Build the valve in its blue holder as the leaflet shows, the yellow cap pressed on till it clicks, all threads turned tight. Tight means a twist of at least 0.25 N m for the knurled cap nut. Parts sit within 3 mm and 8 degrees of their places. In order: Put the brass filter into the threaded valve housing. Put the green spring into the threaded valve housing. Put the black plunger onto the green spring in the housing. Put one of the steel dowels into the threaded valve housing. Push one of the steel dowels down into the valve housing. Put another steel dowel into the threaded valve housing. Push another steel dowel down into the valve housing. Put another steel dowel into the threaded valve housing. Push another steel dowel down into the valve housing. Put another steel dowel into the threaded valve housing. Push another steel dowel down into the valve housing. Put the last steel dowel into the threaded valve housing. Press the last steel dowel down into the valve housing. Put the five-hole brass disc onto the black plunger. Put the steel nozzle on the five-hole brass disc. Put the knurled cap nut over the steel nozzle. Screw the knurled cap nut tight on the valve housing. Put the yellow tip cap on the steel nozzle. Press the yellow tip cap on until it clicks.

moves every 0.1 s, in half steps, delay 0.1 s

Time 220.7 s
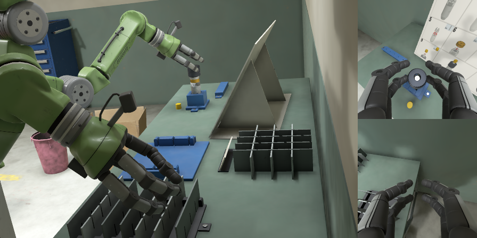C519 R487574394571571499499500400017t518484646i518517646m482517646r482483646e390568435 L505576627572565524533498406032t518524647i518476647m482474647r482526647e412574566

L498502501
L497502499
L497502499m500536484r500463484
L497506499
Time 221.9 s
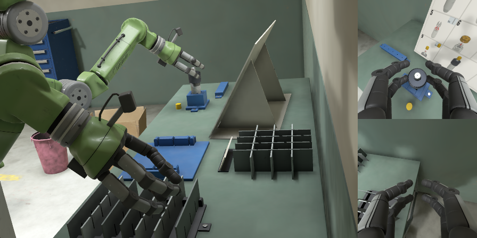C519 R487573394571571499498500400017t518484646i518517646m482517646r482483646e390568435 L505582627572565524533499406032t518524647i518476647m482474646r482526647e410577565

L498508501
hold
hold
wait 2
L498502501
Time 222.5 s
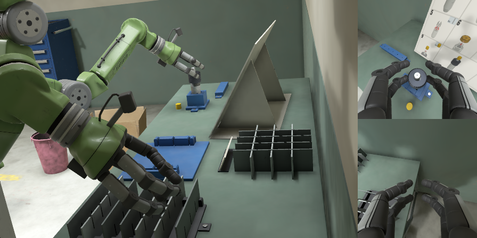C519 R487574394571571499499500400017t518484646i518517646m482517646r482483646e390568435 L505582627572565524533499406032t518524647i518476647m482474646r482526647e410577565

L498498501
L500498500
L502500499
L499500503
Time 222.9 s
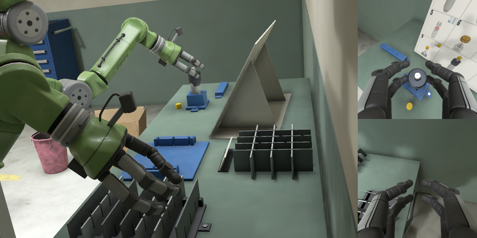C519 R487574394571571499498500400017t518484646i518517646m482517646r482483646e390568435 L505582627572565524533498406032t518524647i518476647m482474646r482526647e411577565

hold
L494500502
L494500500m500537483
L495500498
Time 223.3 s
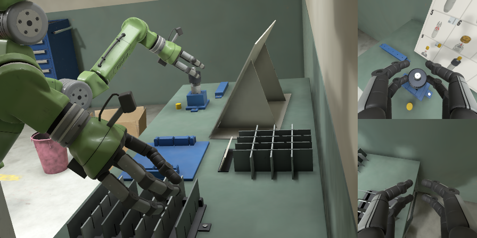C519 R487574394571571499498500400017t518484646i518517646m482517646r482483646e390568435 L505582627572565524533498406032t518524647i518476647m482474646r482526647e411577565

L496500495
L499500496
L501500497
L502500499
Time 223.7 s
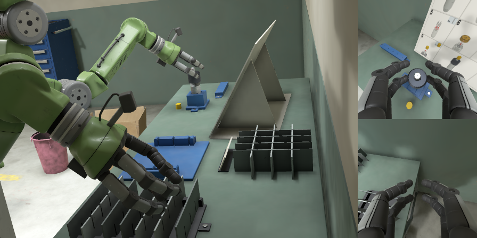C519 R487574394571571499498500400017t518484646i518517646m482517646r482483646e390568435 L504582627572565524533499406032t518524647i518476647m482474646r482526647e410577565

L503500501
L499502503
L496504501
L496506500
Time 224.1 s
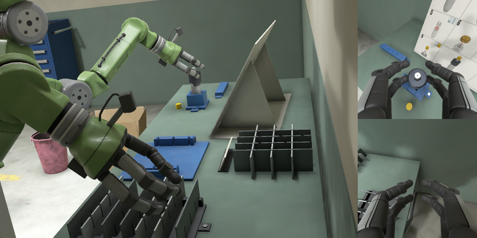C519 R487574394571571499499500400017t518484646i518517646m482517646r482483646e390568435 L505582627572565524533499406032t518524647i518476647m482474646r482526647e411577565

L498508501
L498508501
hold
hold
hold
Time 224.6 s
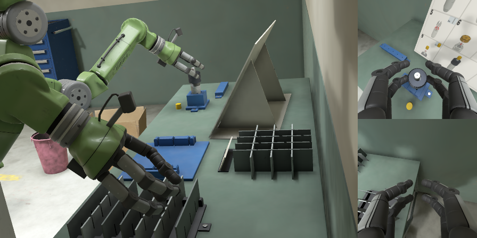C519 R487574394571571499498500400017t518484646i518517646m482517646r482483646e390568435 L505582627572565524533499406032t518524647i518476647m482475646r482526647e410577565

L498502501
L498498501
L503498501
hold
L499500503
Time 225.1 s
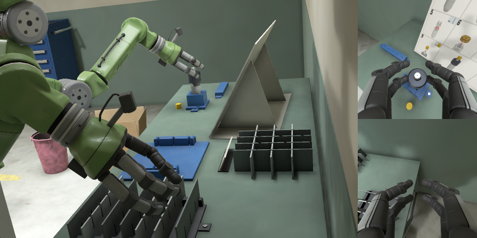C519 R487574394571571499499500400017t518484646i518517646m482517646r482483646e390568435 L505582627572566524533499406032t518524647i518476647m482475646r482526647e411577565

L495500504
L494500502
L492500501
L493500498
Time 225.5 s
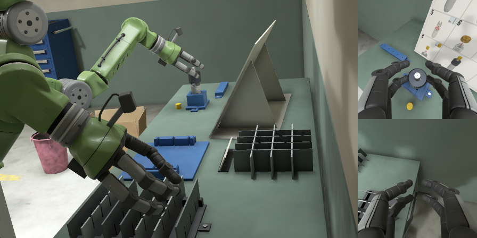C519 R487574394571571499498500400017t518484646i518517646m482517646r482483646e390568435 L505582627572565524533498406032t518524647i518476647m482475646r482526647e411577565

L498498494
L502496493
L502496495
L504496499
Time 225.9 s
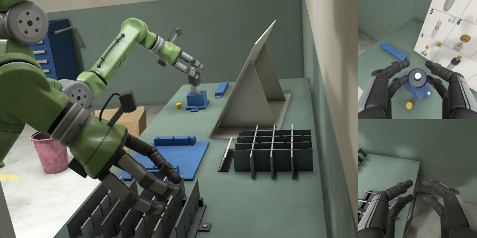C519 R488573394571571499498500400017t518484646i518517646m482517646r482483646e390568435 L504582627572565524533498406032t518524647i518476647m482475646r482526647e410577564

L503496503
L499500503
L494502500
L493502498
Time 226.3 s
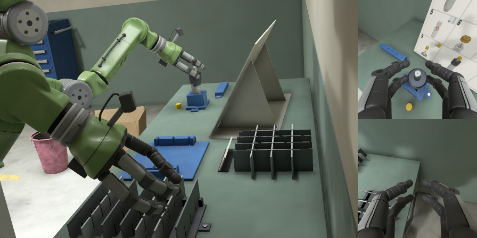C519 R487573394571571499499500400017t518484646i518517646m482517646r482483646e390568435 L505583627572566524533498406032t518524647i518476647m482475646r482526647e411577565

L496502500
hold
hold
Lm500537484
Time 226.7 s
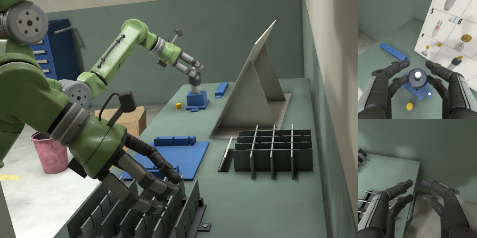C519 R487573394571571499498500400017t518484646i518517646m482517646r482483646e390568435 L505583627572565524533498406032t518524647i518476647m482475646r482526647e410577565

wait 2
Lt500506500i500494500m500532486r500467485
Lt500511500i500489500m500526489r500473488
Lt500511500i500489500m500523490r500476489
Lm500522490r500478489
Lm500520491r500480490
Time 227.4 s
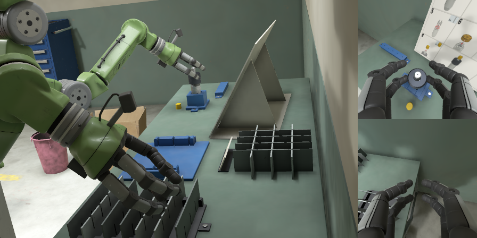C519 R487574394571571499498500400017t518484646i518517646m482517646r482483646e390568435 L505583627572565524533498406050t518533647i518468647m482474646r482526646e410577565

Lm500519493r500481492
Lm500517494r500483494
Lm500515495r500485495
Lm500514496r500486496
L497498499m500512497r500488497
Lm500511497r500490497
Lm500509498r500492498
Lm500507499r500493499
Lm500506499r500495499
Lm500504500r500496500
Lm500503500r500498500
Lm500501500r500499500
Lm500500501r500501500
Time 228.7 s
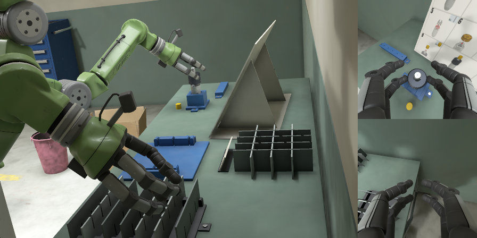C519 R487574394571571499499500400017t518484646i518517646m482517646r482483646e390568435 L505583627572565524533498406055t518536647i518465647m482472645r482527645e410577565

Lm500498501r500503501
Lm500497501r500504501
Lm500496500r500505501
Lm500495500r500506500
